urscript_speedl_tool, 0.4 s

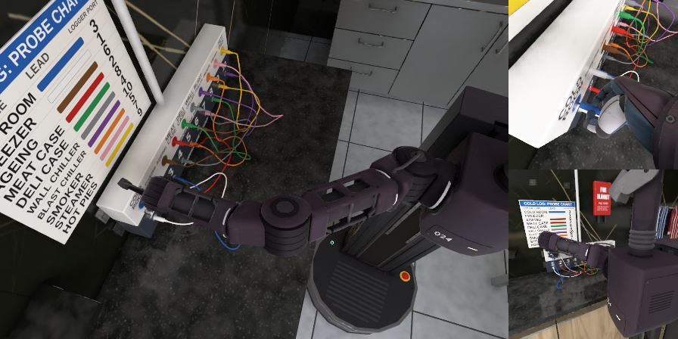R -291 745 316, -56 80 -24, 27 44 86, 1, tips 15 29 90, 15 47 91, 5 38 53, -8 36 47, -18 35 42. Base. Camera 903, -3 87 50, 100 3 0

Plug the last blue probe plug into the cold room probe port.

speedl(in_tool([0.022, -0.002, 0.009, -0.04, 0.01, 0.08]), a=5)
rq_move(255)
set_thumb([0.002, 0.019, -0.014])
set_index([0.005, -0.017, -0.015])
set_middle([0.000, 0.000, 0.000])
set_ring([0.000, 0.000, 0.000])
set_little([0.000, 0.000, 0.000])
set_base([0.000, 0.000, 0.000])
